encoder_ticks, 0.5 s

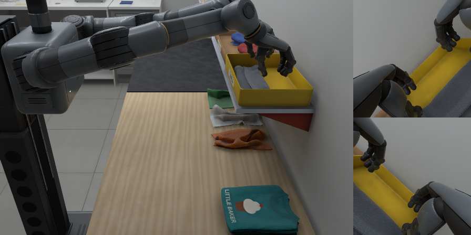R joints 105 50 -91 68 86 -53 39, 787 -144 401, 14 2 -99, 98 12 14, 35, tips 17 21 124, 26 72 125, 6 73 125, -15 73 121. L joints 90 24 -49 52 52 -72 32, 789 23 397, 13 -2 -99, -97 19 -13, 35, tips 17 -21 123, 26 -73 125, 6 -73 125, -15 -73 121. Torso joints 681. Base. Camera 477 -1061 782, 1 86 -51, 100 -1 0
3247,2616,1012,2825,3030,1440,2497,35,17,21,124,26,72,125,6,73,125,-15,73,121,3068,2316,1494,2645,2642,1226,2417,35,17,-21,123,26,-73,125,6,-73,125,-15,-73,121,681,0,0,2048

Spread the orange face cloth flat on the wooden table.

3266,2650,1019,2875,3028,1417,2514,32,17,25,123,26,70,124,6,72,124,-15,71,121,3061,2350,1502,2718,2643,1193,2446,33,17,-25,123,26,-71,124,6,-71,124,-15,-71,121,681,0,0,2048
